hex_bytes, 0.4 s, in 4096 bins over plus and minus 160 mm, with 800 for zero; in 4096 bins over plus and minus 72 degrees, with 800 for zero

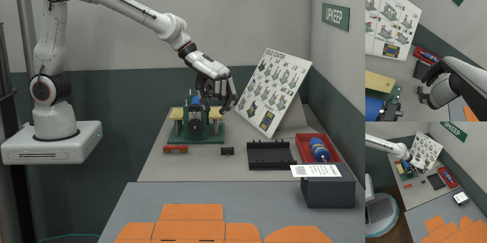R 89 385 1456, -1 100 1, 94 1 -33, 32, tips 21 40 177, 33 93 178, 9 93 178, -14 57 93, -30 55 84. Base. Camera 532, -1 28 96, 100 5 0

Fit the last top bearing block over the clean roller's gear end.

78C8C88EF80780CA04C2F800800800800800800800800800800800800800800800800800800
